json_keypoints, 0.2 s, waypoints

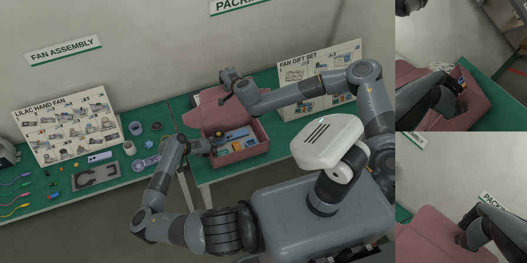R 685 21 1091, 42 1 -91, 91 5 42, 0, tips 17 36 123, 24 52 124, 6 53 124, -13 53 121. L 545 148 843, 18 -29 -94, 3 96 -29, 13, tips 17 -37 124, 25 -68 125, 6 -65 125, -14 -65 121. Base. Camera -144 267 2004, 58 -7 -81, -26 -96 -10
{"right": {"points": [634.8, 19.8, 1200.3, 675.6, 21.0, 1087.0, 693.8, 22.0, 1095.3], "thumb": [17.0, 36.1, 123.3], "index": [23.9, 52.2, 124.3], "middle": [5.6, 53.2, 123.7], "ring": [-13.1, 53.2, 121.2]}, "left": {"points": [523.6, 183.1, 955.5, 545.9, 163.8, 838.0, 544.9, 132.4, 847.6], "thumb": [17.0, -37.1, 123.6], "index": [25.5, -68.3, 124.6], "middle": [5.6, -64.7, 124.6], "ring": [-14.2, -65.1, 121.5]}, "base": [0.0, 0.0, 0.000]}

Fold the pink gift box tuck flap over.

{"right": {"points": [634.7, 20.2, 1200.4, 675.6, 21.4, 1087.2, 693.9, 22.4, 1095.6], "thumb": [21.0, 66.1, 109.3], "index": [22.9, 36.2, 116.3], "middle": [5.6, 46.2, 119.7], "ring": [-13.1, 48.3, 119.6]}, "left": {"points": [523.7, 183.4, 955.5, 545.9, 162.3, 838.6, 545.0, 134.5, 847.1], "thumb": [17.0, -41.1, 123.6], "index": [25.2, -68.5, 124.7], "middle": [5.6, -63.9, 124.2], "ring": [-14.2, -64.4, 121.3]}}
